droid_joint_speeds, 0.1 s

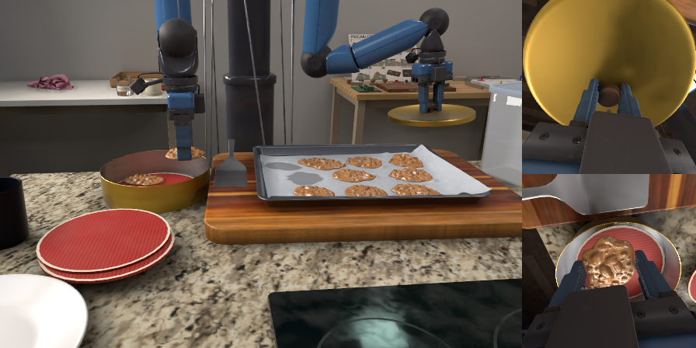R joints -7 4 108 0 -111 -85, 449 -169 93, 1 1 -100, 100 4 1, 71. L joints 69 -11 127 0 -110 -65, 185 489 116, 3 10 -99, 7 -99 -9, 30. Torso joints 845. Base. Camera 1324 -80 369, -93 8 -36, 8 100 0

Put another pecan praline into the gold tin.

[0.02, -0.01, 0.02, 0.00, -0.01, -0.02, 0.27, 0.00, -0.01, 0.02, 0.00, 0.00, 0.00, 1.00, 0.000, 0.000, 0.000, 0.00]
